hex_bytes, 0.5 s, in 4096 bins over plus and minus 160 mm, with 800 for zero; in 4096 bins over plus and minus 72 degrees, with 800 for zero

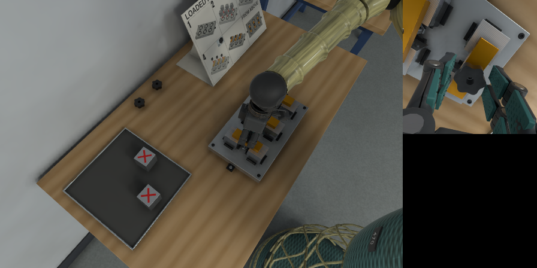R 169 757 402, -1 100 1, -35 0 -94, 49. Base. Camera 855, 2 88 47, 100 -2 0

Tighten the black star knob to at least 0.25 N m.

8027FD7FB7F98085B4CE4800800800
